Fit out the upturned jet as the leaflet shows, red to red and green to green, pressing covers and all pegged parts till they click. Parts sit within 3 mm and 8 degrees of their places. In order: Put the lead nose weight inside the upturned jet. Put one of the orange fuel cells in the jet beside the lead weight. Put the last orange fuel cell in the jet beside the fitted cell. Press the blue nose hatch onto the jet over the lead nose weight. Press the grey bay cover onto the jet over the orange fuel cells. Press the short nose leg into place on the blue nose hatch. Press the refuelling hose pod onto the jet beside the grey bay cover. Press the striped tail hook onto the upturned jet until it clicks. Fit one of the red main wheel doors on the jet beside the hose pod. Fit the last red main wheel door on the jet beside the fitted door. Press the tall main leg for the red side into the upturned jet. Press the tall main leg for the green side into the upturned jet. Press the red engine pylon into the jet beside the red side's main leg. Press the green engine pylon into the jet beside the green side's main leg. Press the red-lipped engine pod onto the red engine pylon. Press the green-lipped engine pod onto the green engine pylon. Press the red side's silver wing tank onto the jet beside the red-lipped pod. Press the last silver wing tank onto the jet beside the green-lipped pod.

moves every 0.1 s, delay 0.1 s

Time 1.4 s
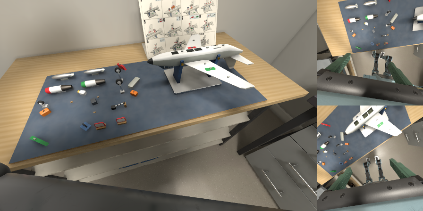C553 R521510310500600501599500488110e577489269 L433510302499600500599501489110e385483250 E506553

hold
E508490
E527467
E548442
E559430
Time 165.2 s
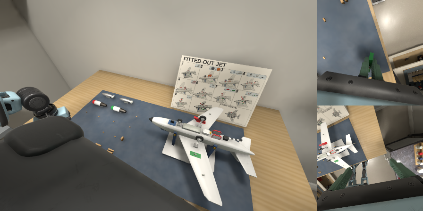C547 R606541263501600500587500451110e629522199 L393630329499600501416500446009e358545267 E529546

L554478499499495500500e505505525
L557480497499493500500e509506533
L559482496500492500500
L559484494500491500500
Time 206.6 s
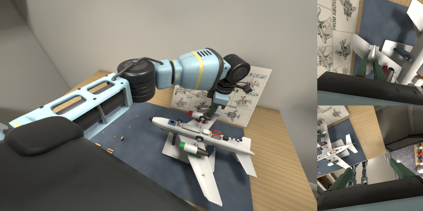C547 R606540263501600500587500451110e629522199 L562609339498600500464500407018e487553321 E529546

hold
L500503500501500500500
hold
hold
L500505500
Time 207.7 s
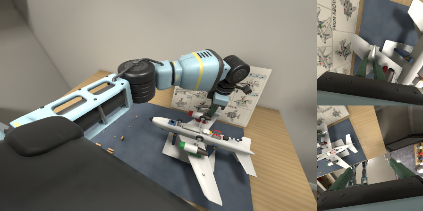C547 R606541264501600501587500451110e629522200 L562610339499600501464501407018e488553321 E529546

L500502500
L500500500
L500498500
L500497500
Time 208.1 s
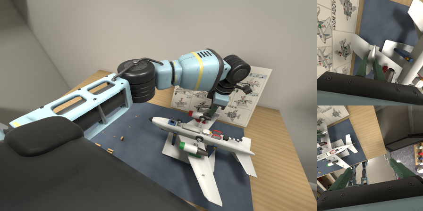C547 R606540263501600500587500451110e629522199 L562610339498600501464500407018e487553321 E529546

hold
hold
L500497500500500499512
hold
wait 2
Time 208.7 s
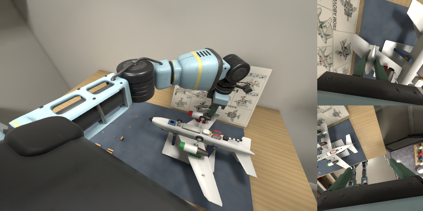C547 R606540263501600501587500451110e629522199 L562609339499600501464501407030e487553321 E529546

hold
hold
hold
L500494500
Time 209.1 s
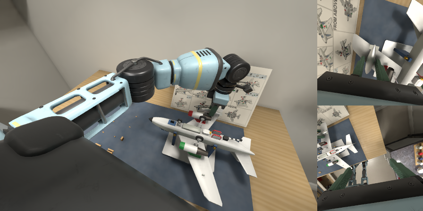C547 R606540263501600500587500451110e629522199 L562609339499600501464501407030e487553321 E529546

L499488501
L495486502
L489489504
L477493510e477494513
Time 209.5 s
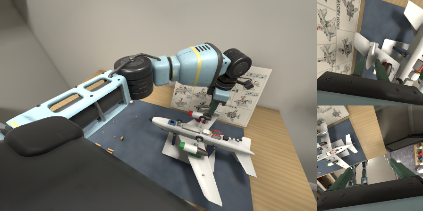C547 R606540263501600501587500451110e629522199 L560604340499600501464501407030e486551322 E529546

L464497515e465496519
L453501520e455501521
L447506522e450504519
L445507523e448504515
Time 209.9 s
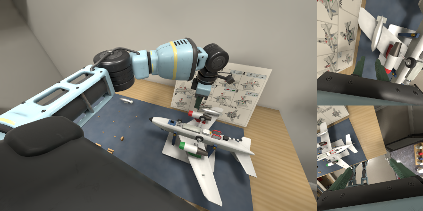C547 R606541263500600500587500451110e629522199 L543604347499600501464501407030e471550330 E529546

L445509523e450505511
L445509523499501500500e450504507
L445510523
L445511523
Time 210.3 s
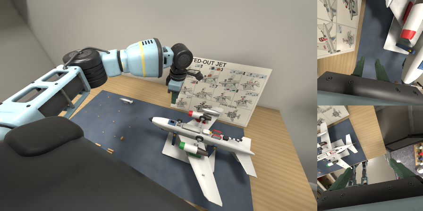C547 R606540263501600501587500451110e629522199 L519607358500600501463501407030e447551335 E529546

L445512523
L445512523
L446513522e461501493
L446514522e465500492
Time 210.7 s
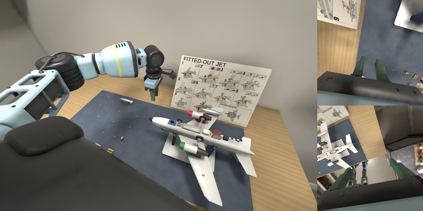C547 R606540263501600501587500451110e629522199 L494613368500600500463500407030e427554334 E529546

L446514523e468502491
L447515523
L450515521500501500500
L455514519
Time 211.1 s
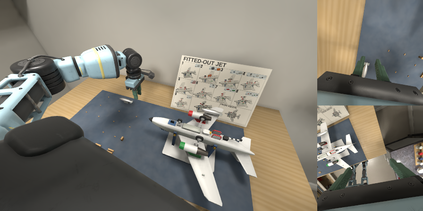C547 R606541263501600500587500451110e629522199 L471619378499600500463500407030e413555330 E529546

L461514516
L470513513
L477512510
L485510506
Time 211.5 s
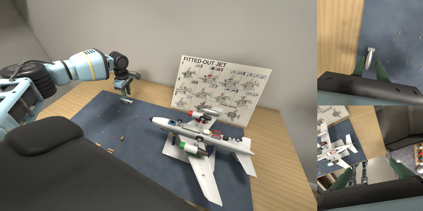C547 R606541263501600501587500451110e629522199 L455625385500600500462500407030e406558327 E529546

L492508503
L497505502
L499501501
hold
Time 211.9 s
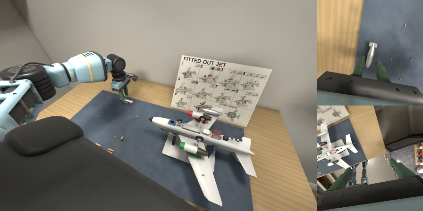C547 R606541263501600501587500451110e629522199 L452628387499600500462500407030e405559327 E529546

hold
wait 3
L500504500
L500508499
L500512499e502501501
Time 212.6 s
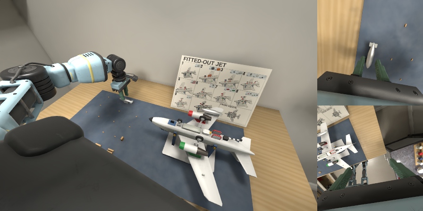C547 R606541263501600501587500451110e629522199 L452629387499600500462500407030e405559327 E529546

L500514500
L500513500
L500510500
L500507500
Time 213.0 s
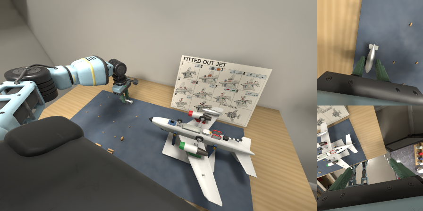C547 R606541263501600500587500451110e629522199 L452635387499600500462500407030e406560327 E529546

L500505500
L500503500
hold
hold
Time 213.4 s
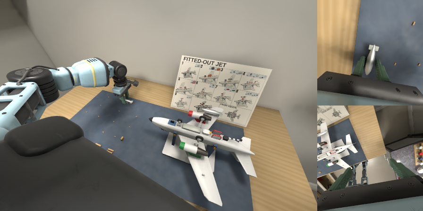C547 R606541263501600500587500451110e629522199 L452637387499600500462500407030e407561327 E529546

L500500500500500500470
hold
hold
hold
hold
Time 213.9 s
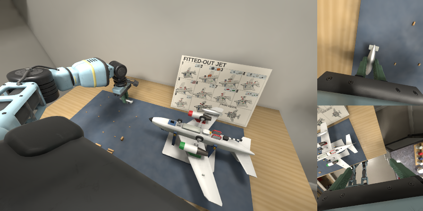C547 R606541263501600500587500451110e629522199 L452637387499600500462500407018e407561327 E529546

hold
L500497500
L501494500
L501490500
L502486498
L506479491
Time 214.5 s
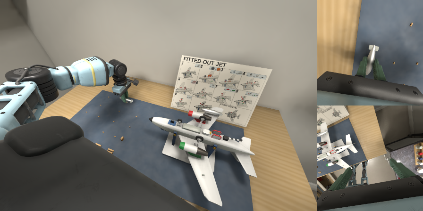C547 R606541263501600500587500451110e629522199 L452634387499600500462500407018e406561327 E529546

L513473482
L522468471
L530468462e494488498
L534470457e498488500
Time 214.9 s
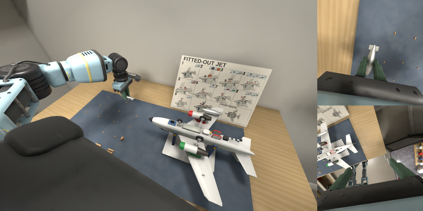C547 R606541263501600500587500451110e629522199 L458623379499600501462501407018e402557326 E529546

L536473455e502490502
L537476453
L538477452
L538479452
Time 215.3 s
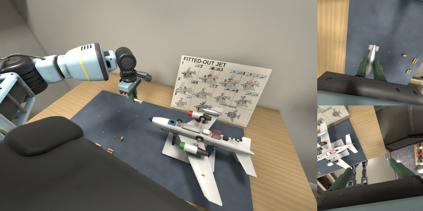C547 R606541263501600500587500451110e629522199 L473610359499600501462501407018e403552326 E529546

L539481452
L539483451e529492512
L539483450e534491512
L539485451e539493511
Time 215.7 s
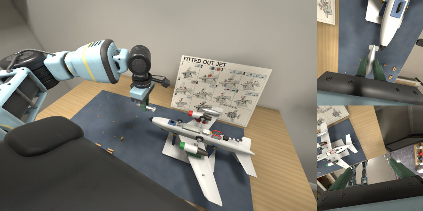C547 R606540263501600500587500451110e629522199 L490601337500600501463501407018e413550331 E529546

L540487451e546493510
L539489451e550493508
L539491450e554494505
L540492450e557494501
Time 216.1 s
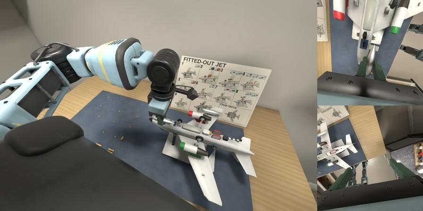C547 R606541264501600500587500451110e629522199 L507596315500600501463501407018e433547335 E529546

L539495450e560495496
L539500451e559497492
L538506453e556500488
L533512459
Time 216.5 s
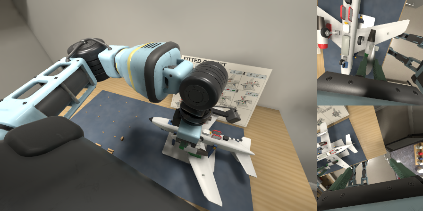C547 R606541263501600500587500451110e629522199 L524593292500600501463500407018e459544333 E529546

L527518466
L517523478
L509524489
L504520495
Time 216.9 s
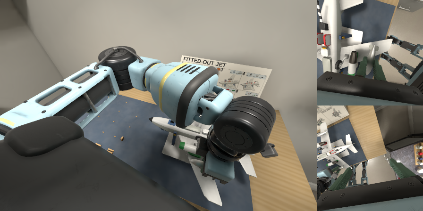C547 R606541264501600500587500451110e629522199 L536601278500600500463500407018e476548327 E529546

L501514499500500500500
L500507500
L500502500
hold
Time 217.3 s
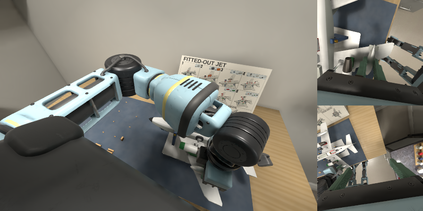C547 R606541263501600500587500451110e629522199 L537607276500600500463500407018e478552326 E529546

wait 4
L500501500
L500503500
L500504500
L500504500
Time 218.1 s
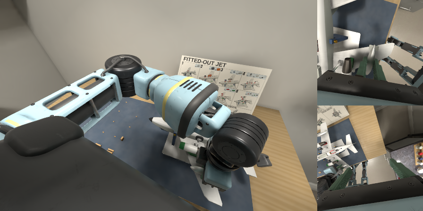C547 R606541263501600500587500451110e629522199 L537608276500600500463500407018e478552326 E529546

L500503500
L500503500
L500504500
L500504500
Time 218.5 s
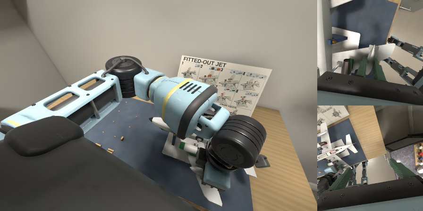C547 R606541263501600501587500451110e629522199 L537610276500600500463500407018e478553326 E529546

hold
L500503500500500500500
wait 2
L500505500
L500507500
L500510500
L500512500
hold
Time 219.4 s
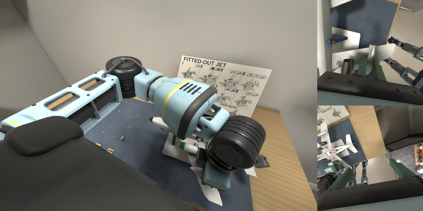C547 R606541264501600501587500451110e629522200 L537610276500600501463501407018e478554327 E529546

hold
L500506500
L500502500
L500500500
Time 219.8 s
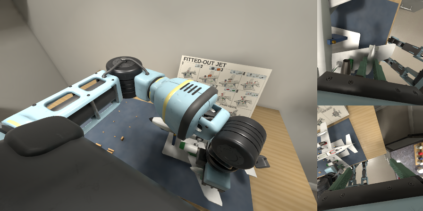C547 R606541263501600500587500451110e629522199 L537610276500600501463501407018e478553326 E529546

L500498500
L500497500
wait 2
L500497500500500500512
hold
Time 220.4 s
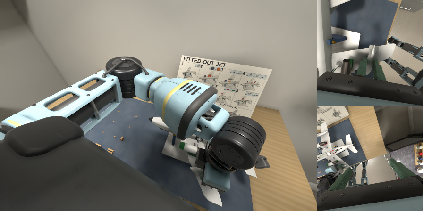C547 R606541263501600501587500451110e629522199 L537610276500600500463501407018e478553326 E529546

hold
hold
hold
hold
L500493500500500500540
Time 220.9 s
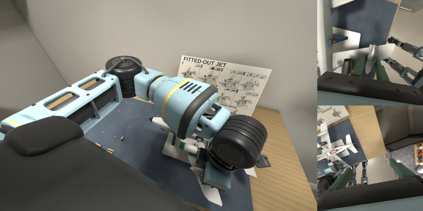C547 R606541263501600500587500451110e629522199 L537609276500600501463501407030e478553326 E529546

L500485500
L499479500
L497477503e497484502
L490476510e487483506
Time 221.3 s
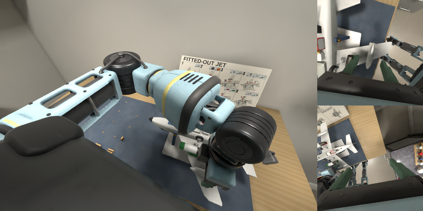C547 R606541263501600501587500451110e629522199 L536602276500600501463501407069e478550327 E529546

L481478519
L470480529
L462482537
L458483541
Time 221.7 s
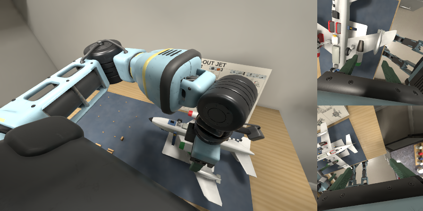C547 R606541263500600501587500451110e629522199 L526592287501600501463501407070e467544331 E529546

L456486542
L456489543e436497504
L456491544e436497499
L456492543500500500500
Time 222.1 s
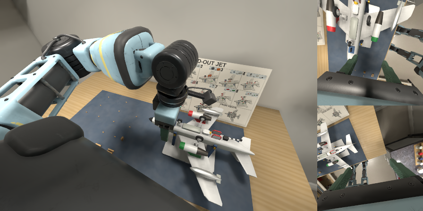C547 R606541263501600501587500451110e629522199 L507586306501600501463501407070e440543335 E529546

L457493541
L461495538
L466497533
L473498527
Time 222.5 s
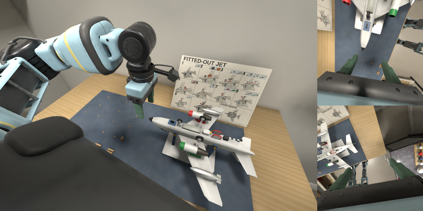C547 R606540263501600501587500451110e629522199 L489583324501600500463501407070e415543331 E529546

L479498521500500500500
L485499515e485498493
L490500509
L496500504
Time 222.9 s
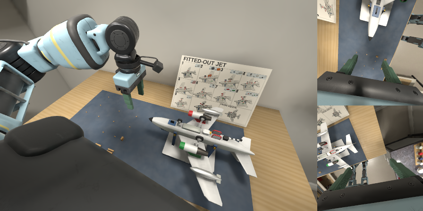C547 R606541263501600501587500451110e629522199 L481583332501600500463500407070e405544327 E529546

hold
hold
L500500500
hold
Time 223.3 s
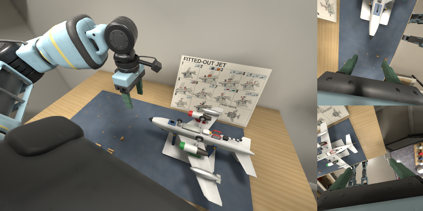C547 R606541264501600500587500451110e629522199 L480583333501600500463500407070e404544327 E529546

hold
hold
hold
hold
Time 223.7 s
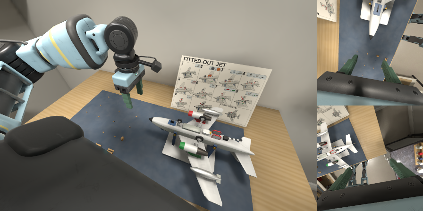C547 R606541263501600500587500451110e629522199 L480583333501600500463501407070e404544327 E529546

hold
hold
hold
hold
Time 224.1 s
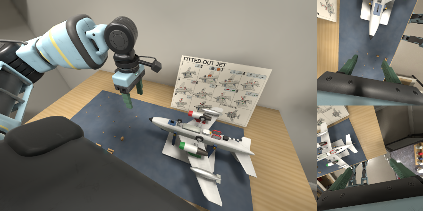C547 R606541264501600500587500451110e629522199 L480583333500600500463501407070e404544327 E529546

done
